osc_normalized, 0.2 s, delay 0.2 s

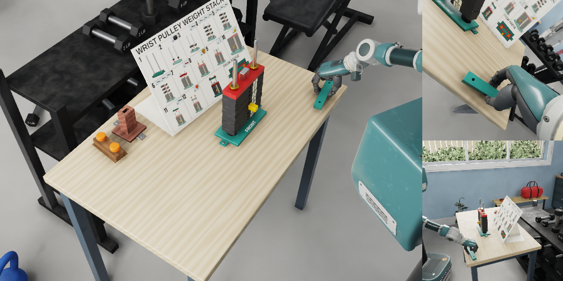R 644 -288 18, 2 1 -100, 78 63 2, 22, tips 16 28 124, 23 65 125, 7 65 125, -10 40 59, -21 40 53. Base. Camera -263 581 1108, 60 -29 -75, -44 -90 0

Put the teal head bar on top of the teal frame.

[-0.007, 0.051, 0.241, 0.000, 0.000, 0.000, 0.84, 0.000, 0.000, 0.000, 0.000, 0.000, 0.000, 0.000, 0.000, 0.000, 0.000, 0.000, 0.000, -0.002, 0.006, -0.004, 0.000, 0.000, 0.000]
